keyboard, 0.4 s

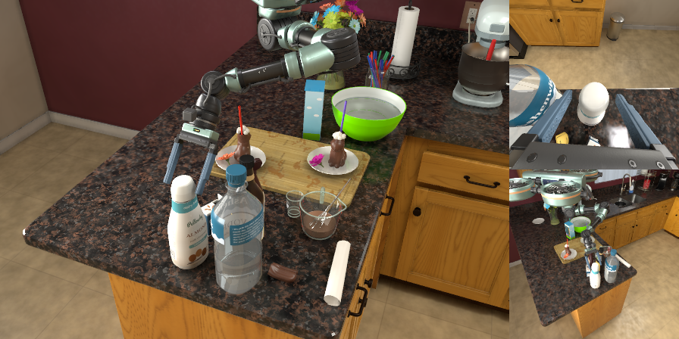R -167 685 928, -31 76 -57, -88 0 48, 79. Camera 921, 0 57 82, 100 0 0

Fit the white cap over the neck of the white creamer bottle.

> d14 r58 w26 i1
